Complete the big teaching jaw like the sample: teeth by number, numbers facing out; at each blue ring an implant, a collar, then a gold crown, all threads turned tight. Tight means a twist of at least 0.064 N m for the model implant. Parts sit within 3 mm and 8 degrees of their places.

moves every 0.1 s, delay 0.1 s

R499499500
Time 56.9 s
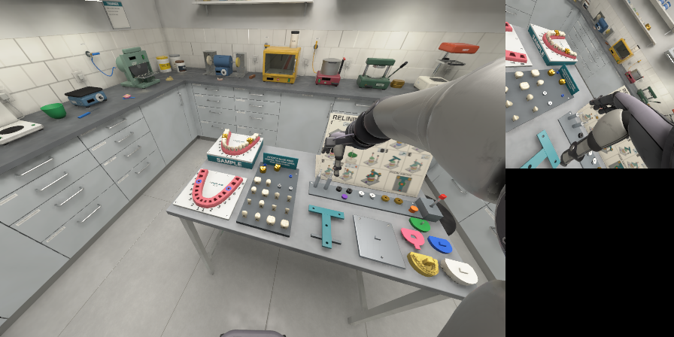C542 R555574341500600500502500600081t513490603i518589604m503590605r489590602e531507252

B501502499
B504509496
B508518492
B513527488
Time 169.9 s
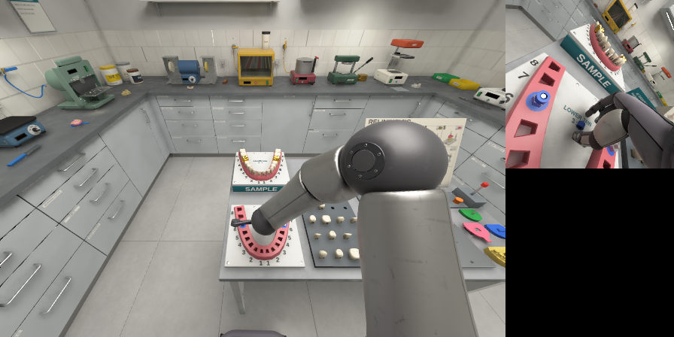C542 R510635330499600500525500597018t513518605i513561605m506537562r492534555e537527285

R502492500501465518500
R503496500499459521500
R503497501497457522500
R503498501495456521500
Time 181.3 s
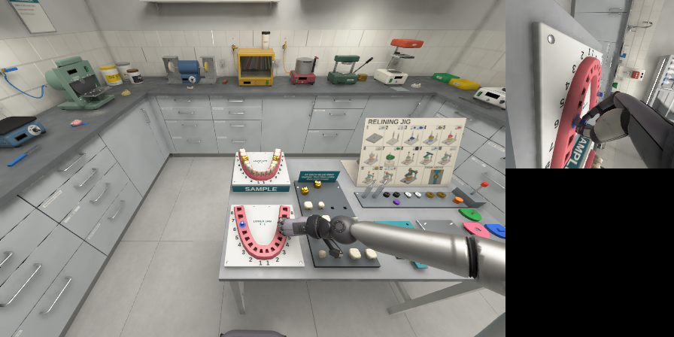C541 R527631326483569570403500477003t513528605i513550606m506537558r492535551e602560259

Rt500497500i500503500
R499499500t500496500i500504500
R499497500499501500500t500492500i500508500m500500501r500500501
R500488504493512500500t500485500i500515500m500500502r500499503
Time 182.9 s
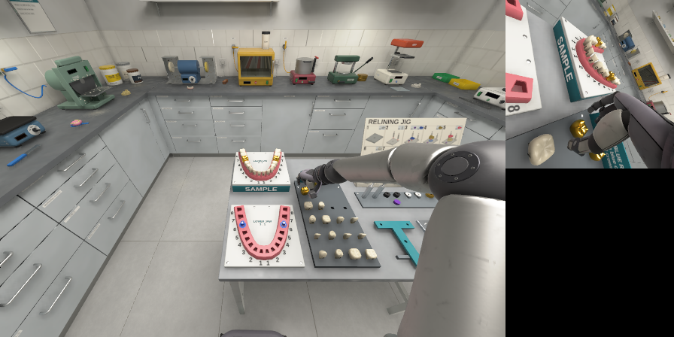C542 R552625362509600504457500590037t513506605i512573606m506537562r492534555e564533283

hold
hold
hold
hold
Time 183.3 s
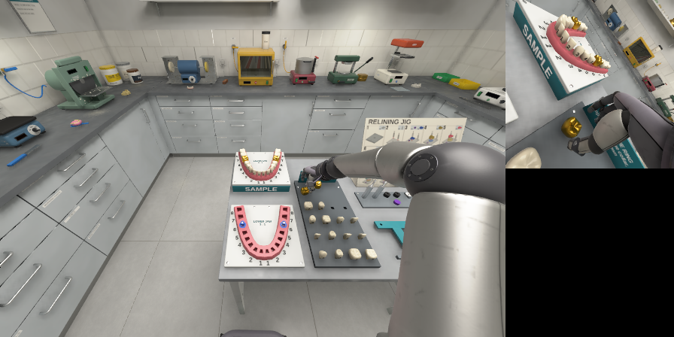C542 R555626366500600500474500597037t513506605i512573606m506537562r492534555e562536286

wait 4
R499498498
hold
hold
R499499499
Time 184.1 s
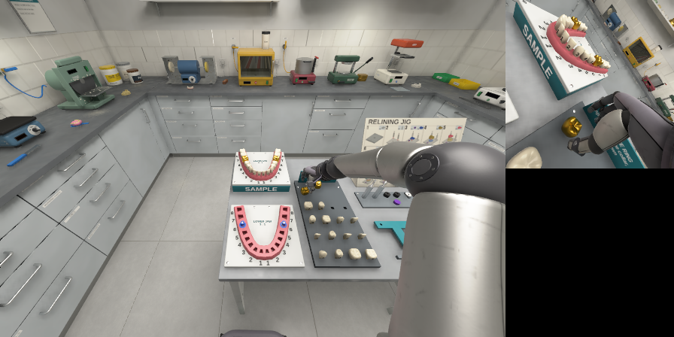C542 R555626366500600500474500597037t513506605i512573606m506537562r492534555e562535286

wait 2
R499507500t500505500i500496500
R499514500
R499519499i500496500
R499518499t500504500i500496500
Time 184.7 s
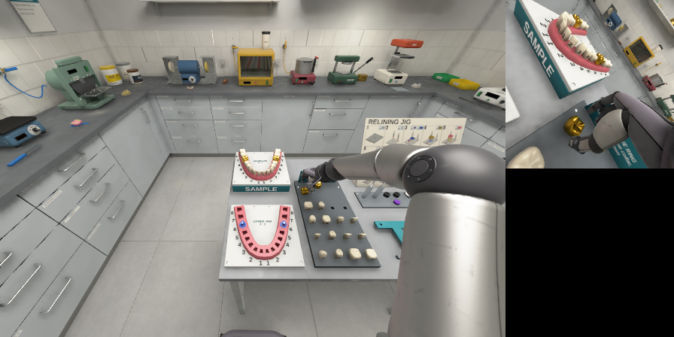C542 R555629366500600500474500597031t513509605i512569606m506537562r492534555e563537287

R499515499t500504500i500495500
R499510500i500495500
R499506499t500504500i500495500
Rt500504500i500494500
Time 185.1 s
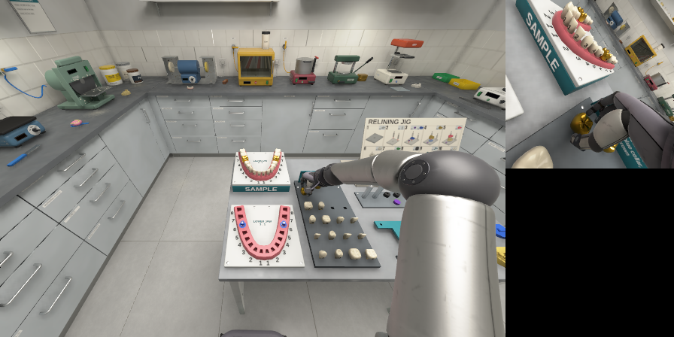C542 R555634366500600500474500597025t513513605i512564606m506537562r492534555e564540289

R499500499t500504500i500494500
Rt500504500i500494500
Rt500504500i500494500
Rt500501500i500498500
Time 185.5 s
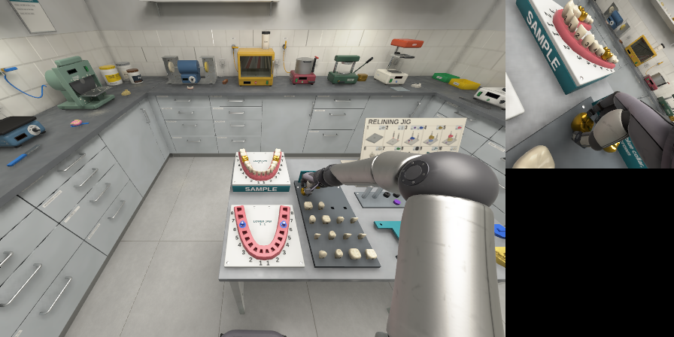C542 R555634366500600500474500597018t513517605i512558606m506537562r492534555e564541289

Rt500506499i501494498m499500499r500500499
Rt501511498i502489497m500500497r500500497
R499497499t501514497i502487496
R499494499m500500497
R499485499t501514497i502486497m500500497r500500498
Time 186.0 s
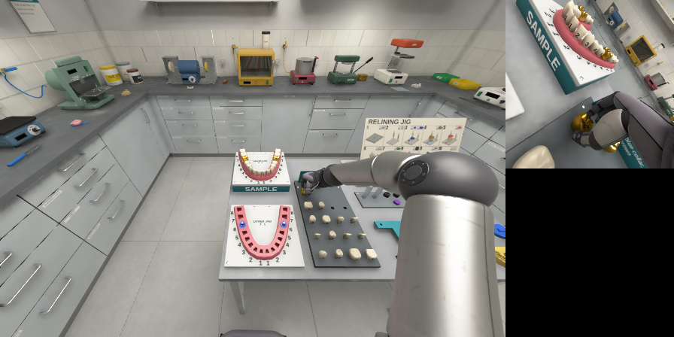C542 R555634366500600500474500597016t513518605i513557605m506537560r492534553e564541289

R498476499500498500500r500500498e492484494
R491469495500490500500i502486496m500500497r500500498
R482468489501480500500
R468477480500471500500m500500498r500500498
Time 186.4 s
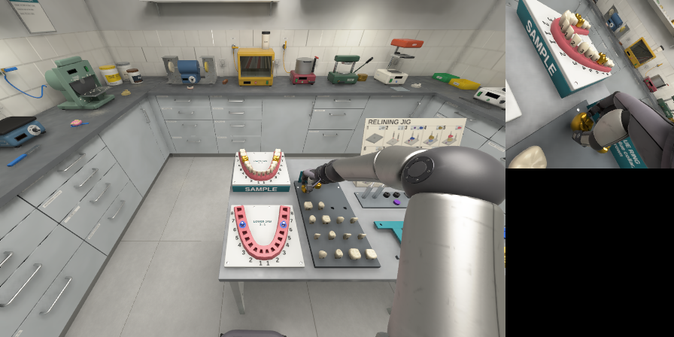C542 R554628366500600500471500596016t513518605i513556606m506537557r492534551e563537287

R455486472500466500500i502487496m500500498
R446494467500463500500
R441497464500462500500m500501498r500501498
R440498463500462500500
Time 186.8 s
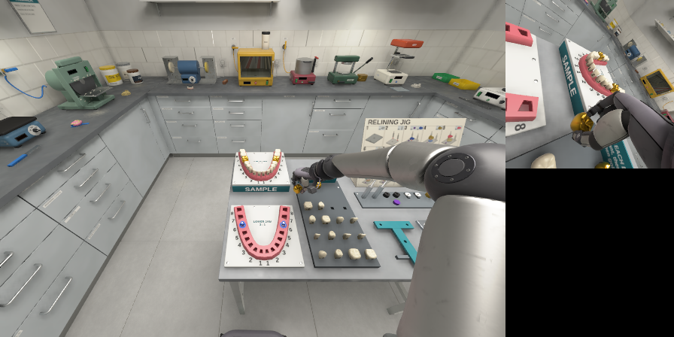C542 R542623358500600500439500580016t513518605i513556605m506537554r492534549e566534283

R440499463500463500500
R440499463500463501500
R441499463500463501500r500501499
R441499464500462500500
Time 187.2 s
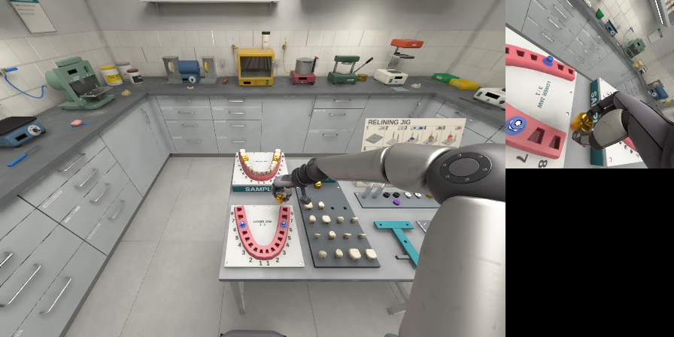C542 R522622346500600500412500547017t513518605i513556606m506538553r492535548e566534283

R441499464500463500500e477503512
R442500464499463500500
R445501466499465500500
R456506473500469500500
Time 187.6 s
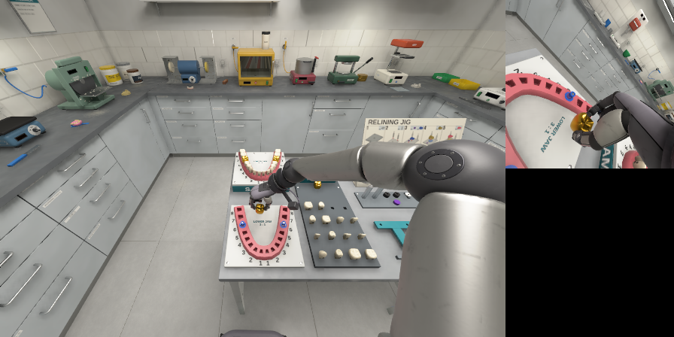C542 R503622335500600500400500506017t513518605i513556605m506538553r492536547e560534287

R469510481500475501500
R482509489500484501500
hold
hold
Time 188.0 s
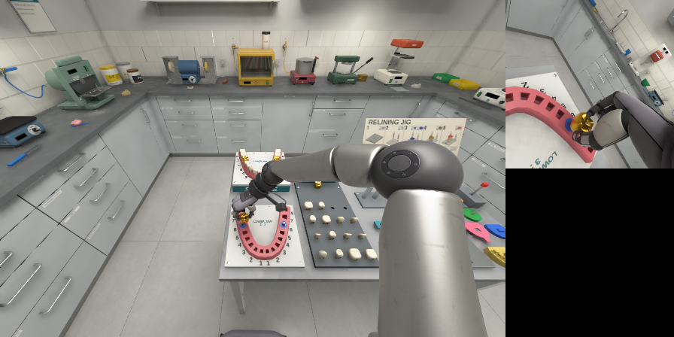C542 R491625327500600500403500475017t513518605i513556605m506538553r492536547e553538291

R499500498
hold
hold
hold
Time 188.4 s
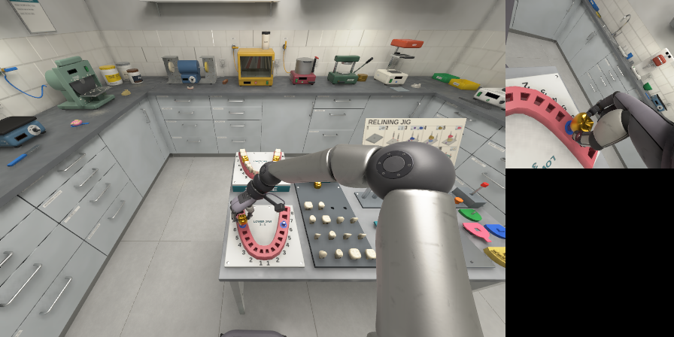C542 R490625327500600500404500473017t513518605i513556605m506538553r492536547e553539292

hold
R498504500
R498510499
R498515499
R499516499
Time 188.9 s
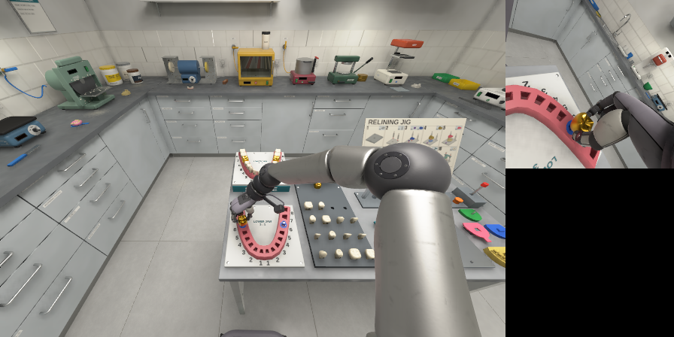C542 R490627327499600500404500473017t513518605i513556605m506538553r492536547e552539292

R499512499
hold
hold
hold
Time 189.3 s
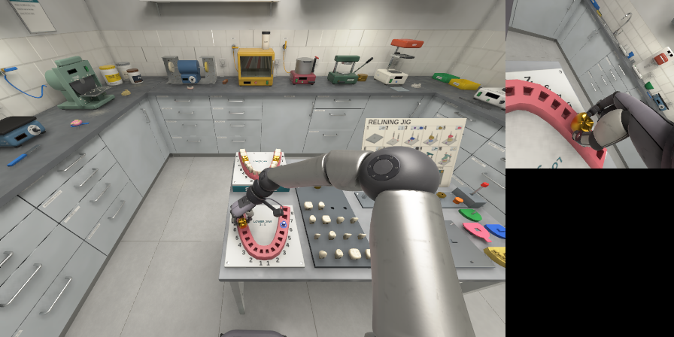C542 R490631327499600500404500473017t513518605i513556605m506538553r492536547e552542294

Rt502514497i501487496
hold
Rt501507499i501493499
R499501500t499500500i501500500
Rt500498500i501501500
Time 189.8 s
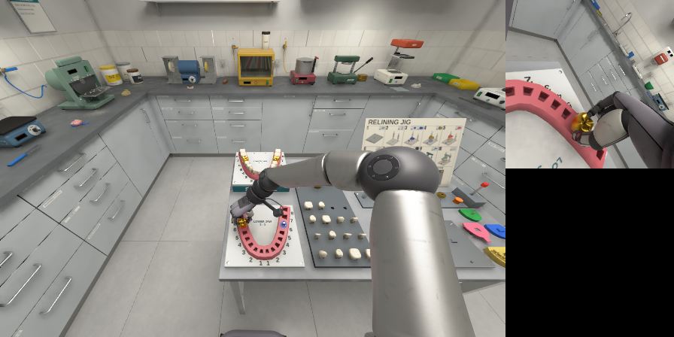C542 R490631327500600500404500473017t513518605i512556605m506538553r492536547e552542294

Rt500497500i501502500
Rt500496500i500503500
Rt500493500i500510500m500499502r500499502
R502493501499509500500t500489500i500514500m500499505r500499504
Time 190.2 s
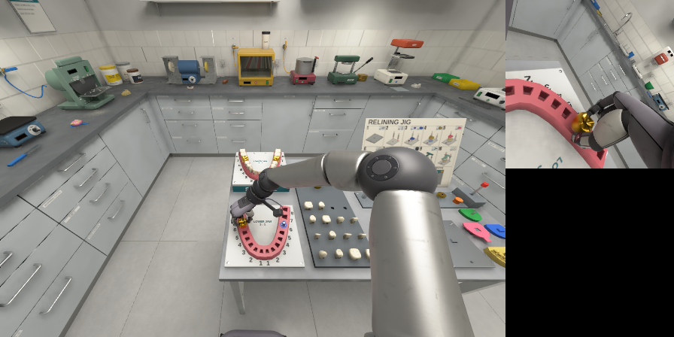C542 R490631327500600500404500473021t513515605i513559606m506538553r492536547e552542294

R506482503497525499500t500492500i500512500m500498506r500498506
R517476510496543499500m500499506r500499505
R531479518495556500500m500500505r500499505
R544487525494562502500r500500503
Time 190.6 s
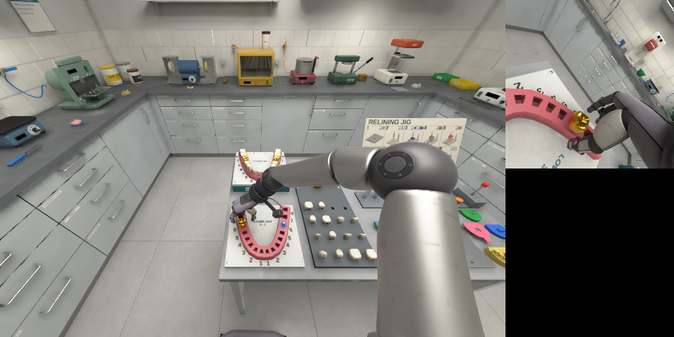C542 R492627328500600498400500495036t513505605i513573606m506536559r492534552e554537290

R553494530494565503500
R557497533495566504500
R558499533495567504500t500501500
R558499533496567505500
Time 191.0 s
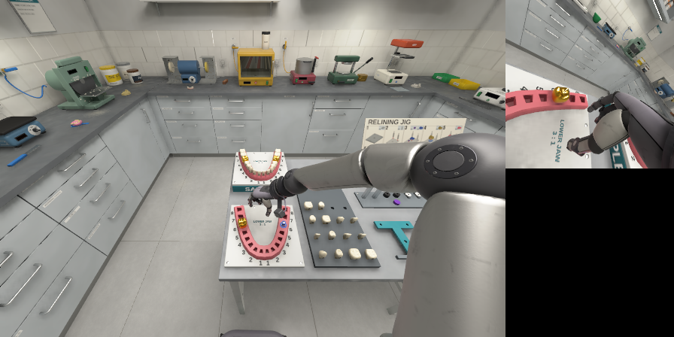C542 R507624337494600493422500563037t513505605i513573606m506536562r492534555e560530283

R558499533498567505500
R558499532499566505500e480491499
R558499532500566505500e468493504
R552499528501559505500e461497507
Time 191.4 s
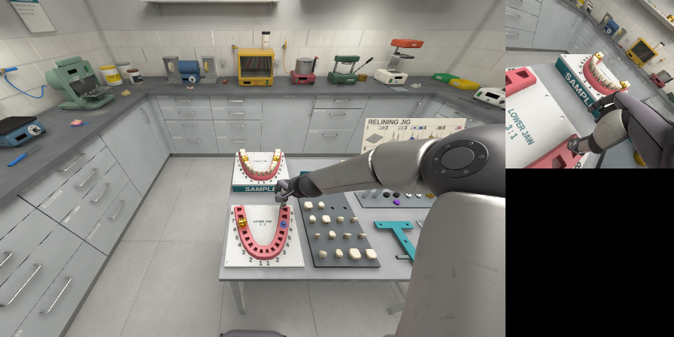C542 R527624349483598498488500599037t513505605i513573606m506536562r492534555e557526281

R540499522502547504500e459500508
R529499517502536502500e458502508
R523500513502530502500e453506509
R521499513502527501500e453509509
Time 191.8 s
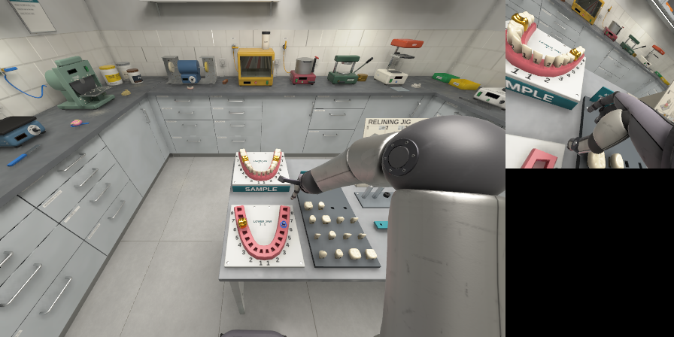C542 R542624357480597510546500589037t513506605i513573606m506536562r492534555e545525283

R525498517503532502500e477511510
R535498523504543502500e504517515
R546500526504555503500e520525520
R552502527505562504500
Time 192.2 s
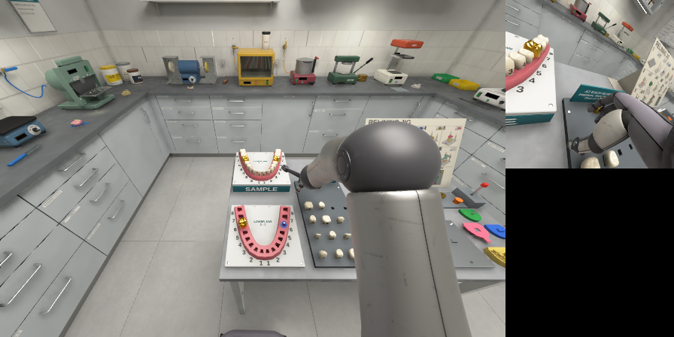C542 R551624364484596521575499566037t513506605i513573606m506536562r492534555e537529286

R547503525505561503500
R537505520505553502500
R525506513503540500500
R513504506502524500500
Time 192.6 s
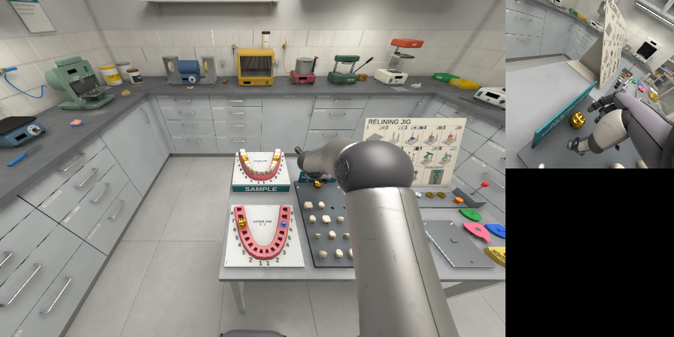C542 R567625373498595532600500505037t513506605i513573606m506536562r492534555e542541294

hold
R501499499
hold
hold
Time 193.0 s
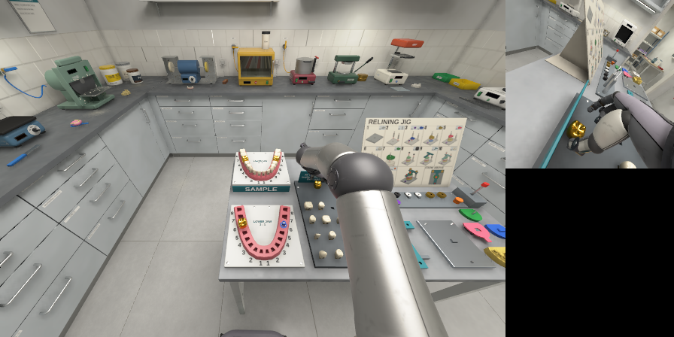C542 R571626374505594533599500484037t513506605i513573606m506536562r492534555e543548297

hold
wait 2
Re504500500
Re509501500
R500503500t500503500i500497500
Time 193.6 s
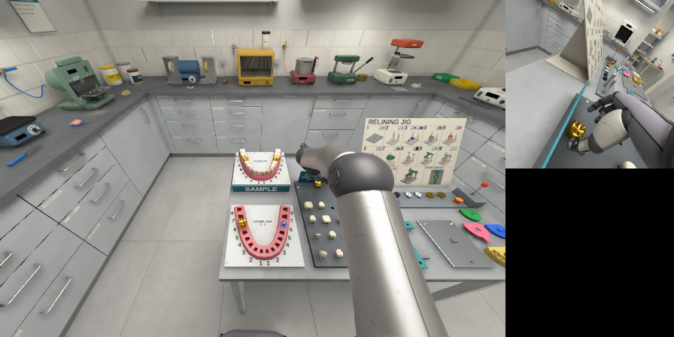C542 R571626375505594533599500484037t513506605i513573606m506536562r492534555e543548297

R500510500
R499516500t500503500
R498518500t499503500i499497500
R499516499t499503500i499497500
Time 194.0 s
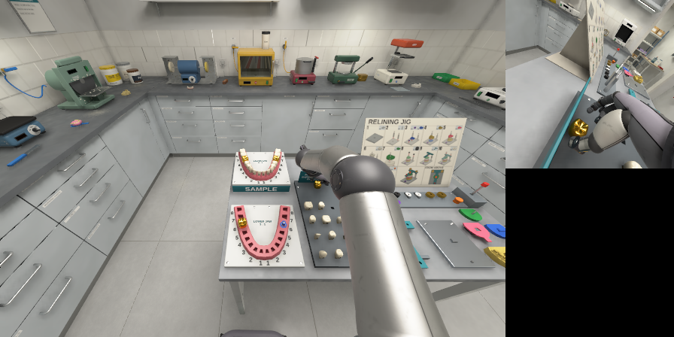C542 R571629375505594533599500484033t513508605i513570606m506536562r492534555e545550298

R499513499t500503500
R499508499t500504500i500496500
R499504499t500504500i500495500
Rt500504500i500494500
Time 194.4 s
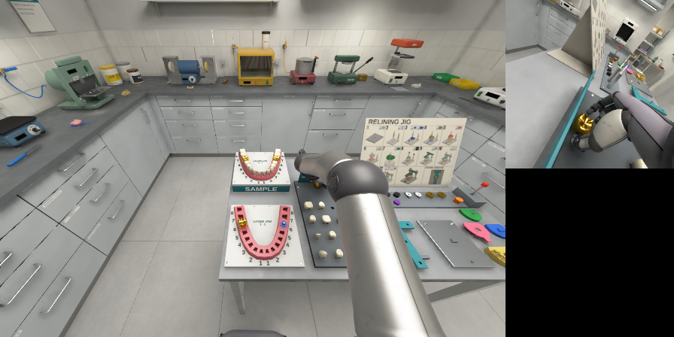C542 R571634375505594533599500484027t513512605i512566606m506536562r492534555e545553299

Rt500504500i500494500
Rt500504500i500493500
Rt500504500i500493500
Rt500505500i500493500
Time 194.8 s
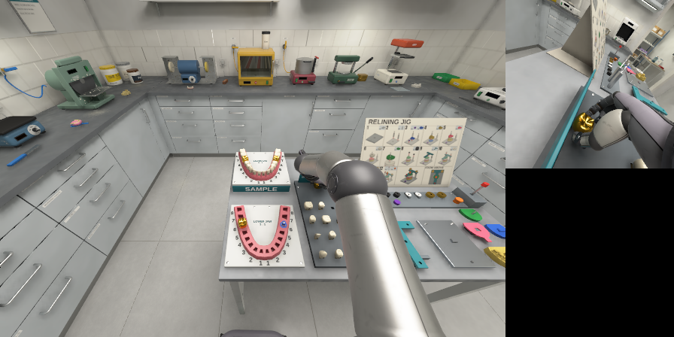C542 R571634375505594533599500484019t513516605i512559606m506536562r492534555e545553299

Rt500501499i500496499
R499498499t500507499i501492498m500500499
R499496499t501512497i502488496m500500497r500500498
R499489499t501515497i502487496
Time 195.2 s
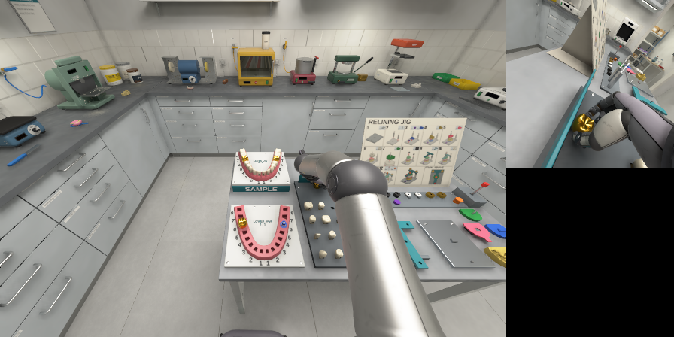C542 R571634375505594533599500484017t512517605i512556606m506536562r492534555e545553299

R499480499m500500497r500500497
R499473498500492500500t501515497i502487496m500500497
R497469495500478500500r500500498
R493473490500464499500m500500497r500500498
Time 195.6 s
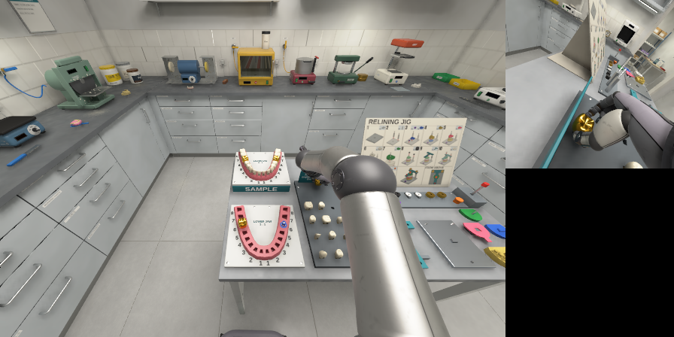C542 R571628375504594534599500489016t513517605i512556605m506537558r492534552e545550298

R486480483500456500500
R479489476500453500500t501514497m500500497r500500498
R475494472500452500500
R473498470500453500500r500501498e506471476
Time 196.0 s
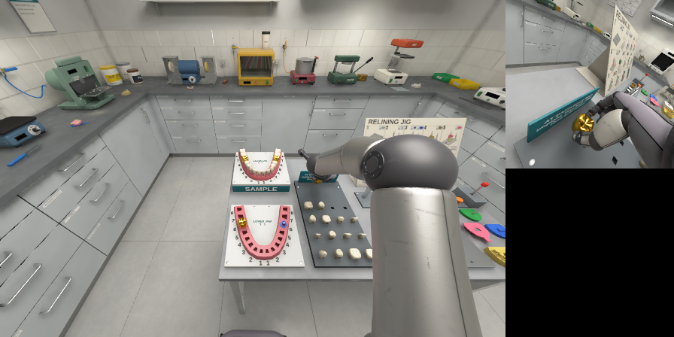C542 R567622370488594532593499537016t513517605i512556605m506537555r492534550e549535290

R474500470499455501500m500501499r500501498e529480476
R474501470498457501500e552490475
R474501471499455501500e562499473
R473499472500453500500m500501499r500501499e559505474
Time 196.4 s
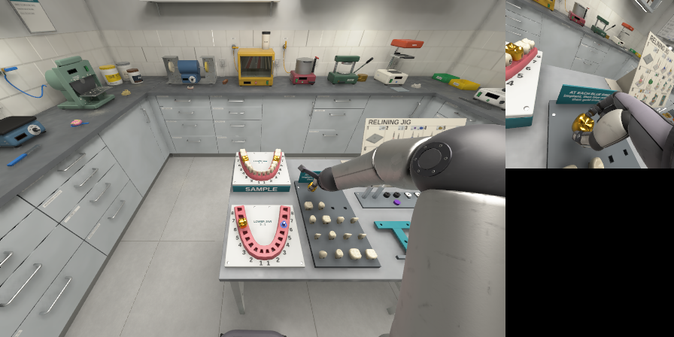C542 R558622360474594521563500577017t513517605i512556605m506537553r492535548e556527282

R471499472500451500500
R471498471500451500500
R471499471500451500500
R471499471500451500500
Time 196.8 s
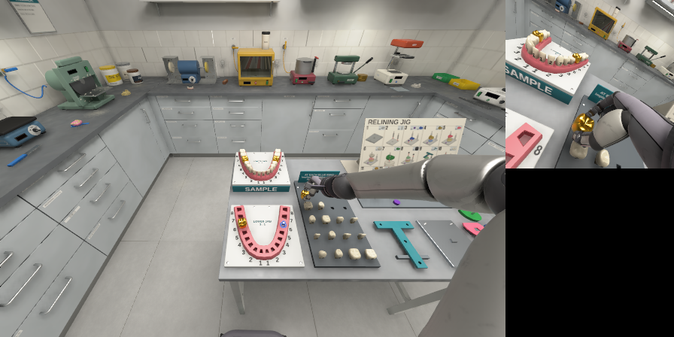C542 R548622350466594504513500599017t513517605i512556605m506538553r492536547e573529274

R471499471500451500500
R471499471500452500500
R471499471500452500500e503510507
R471499471500452501500e498509511
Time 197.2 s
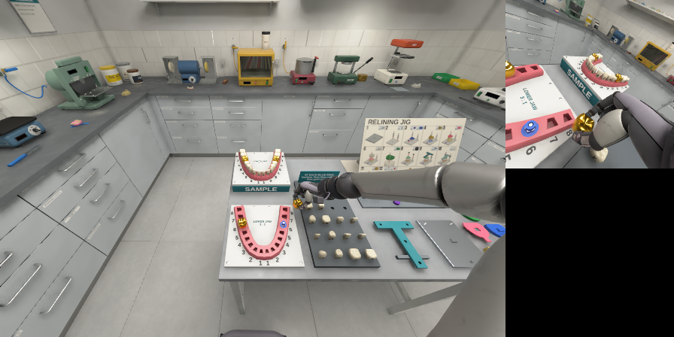C542 R539622340469594486459500591017t513517605i512556605m506538552r492536547e579533272

R471500471500451501500
R472502473500452501500
R476507478500454500500
R481510483500460500500
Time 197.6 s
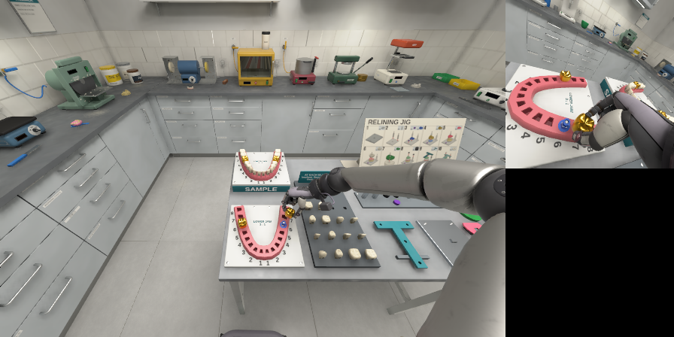C542 R530623331481594472417500556017t513517605i512556605m506538552r492536547e578536277

R488508490499473500500
R494504495
hold
hold
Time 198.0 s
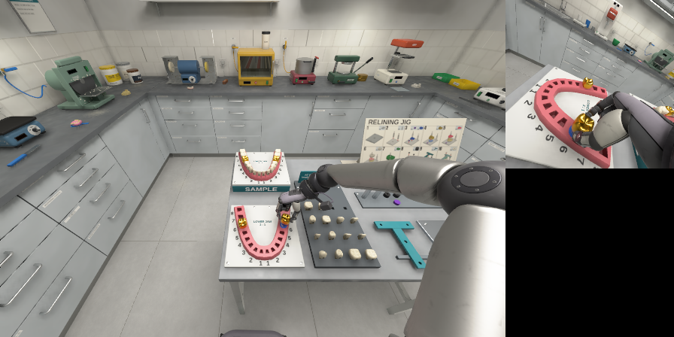C542 R527625327490594467404500529017t513517605i512556605m506538552r492536547e574540282

hold
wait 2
R498503499501498500500
R496506499501496500500
R496509499
